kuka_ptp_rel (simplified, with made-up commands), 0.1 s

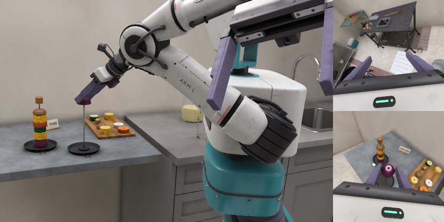R joints 88 59 -69 115 -127 93 68, 572 -336 209, 68 -25 -69, -35 -94 -1, 51. L joints 119 -13 21 127 62 99 -91, 132 486 424, 24 71 -66, 78 -55 -31, 128. Torso joints 367. Base. Camera 243 891 494, 1 -97 -25, -100 -3 6

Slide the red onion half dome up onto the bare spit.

R: PTP_REL {A1 -0.28, A2 0.12, A3 -0.11, A4 0.14, A5 -0.22, A6 -0.24, A7 0.15}
R: GRIP(50.1)
